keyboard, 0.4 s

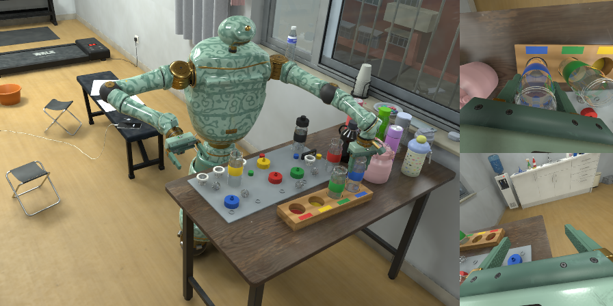R -88 864 1289, 55 30 -78, -82 1 -58, 110. L 584 947 1418, 0 100 0, -95 0 -31, 61. Base. Camera 1840, 3 54 84, 100 -6 0

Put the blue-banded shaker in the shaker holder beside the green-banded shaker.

L> d1 f9 s1 x10
